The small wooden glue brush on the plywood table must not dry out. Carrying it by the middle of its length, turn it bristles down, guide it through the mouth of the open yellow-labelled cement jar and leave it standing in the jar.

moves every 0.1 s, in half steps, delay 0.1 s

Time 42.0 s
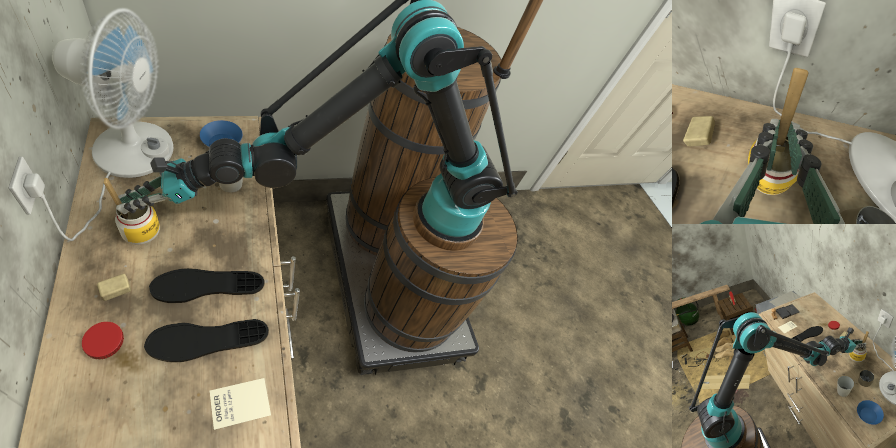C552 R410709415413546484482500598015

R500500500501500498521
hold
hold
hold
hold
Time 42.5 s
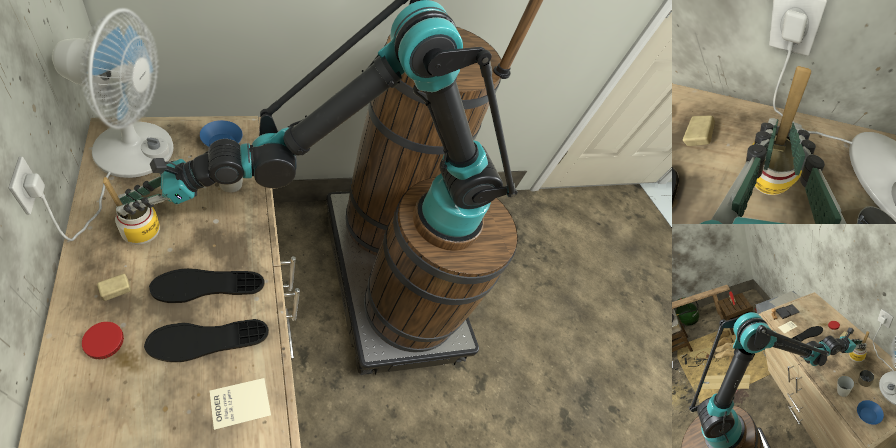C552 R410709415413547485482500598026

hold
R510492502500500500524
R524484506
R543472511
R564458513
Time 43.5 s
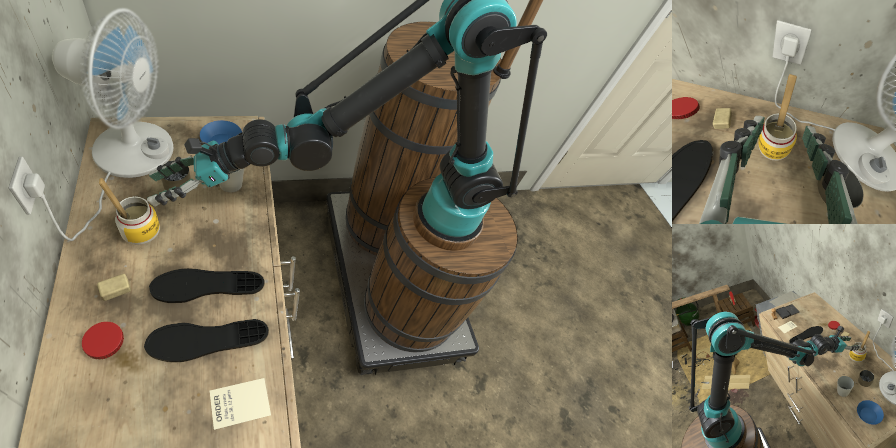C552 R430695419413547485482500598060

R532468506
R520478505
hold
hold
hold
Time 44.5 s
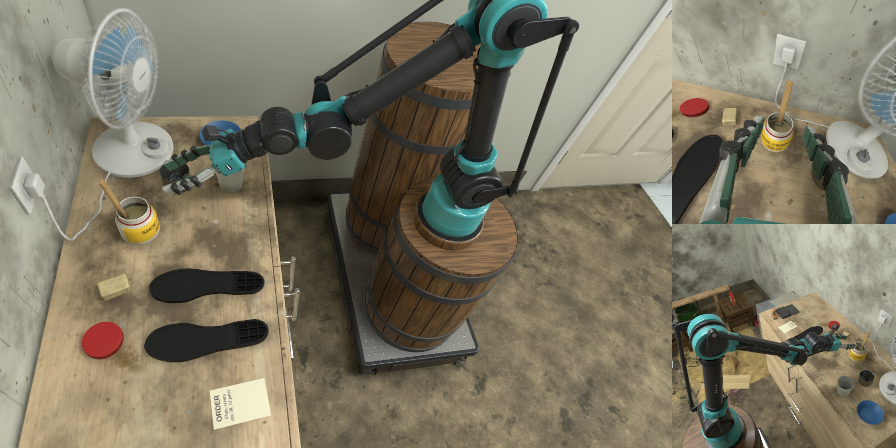C552 R437688420413547485482500598060

hold
hold
hold
hold
hold
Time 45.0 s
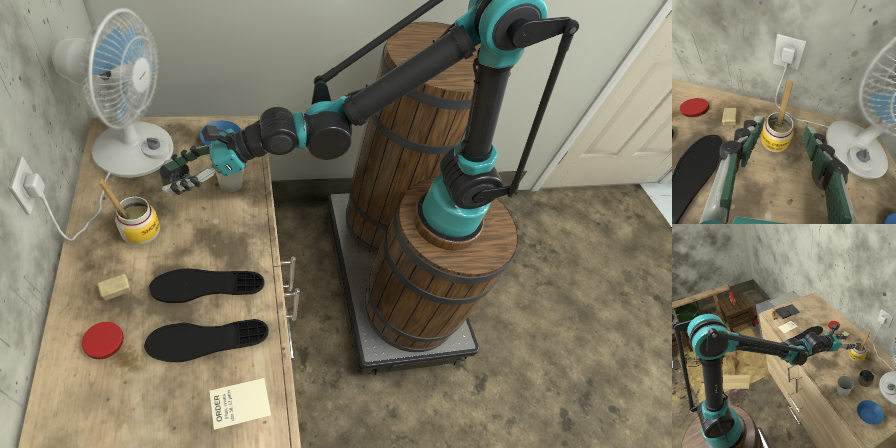C552 R437688420413547485482500598060

hold
hold
hold
hold
hold
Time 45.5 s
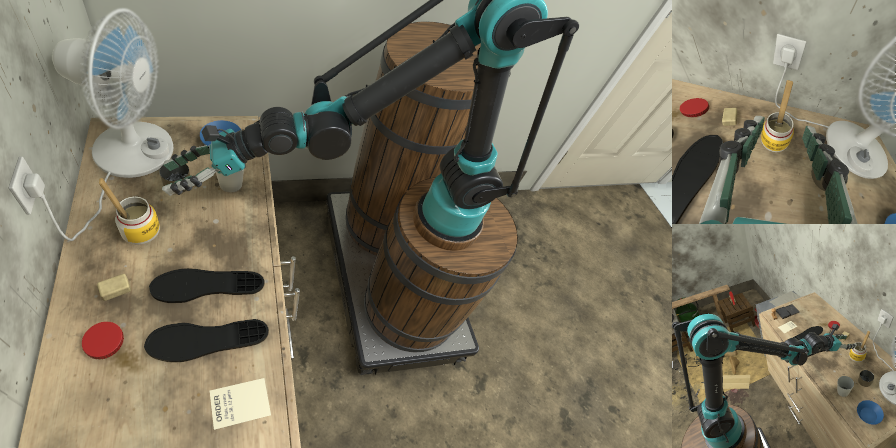C552 R437688420413547485482500598060

done
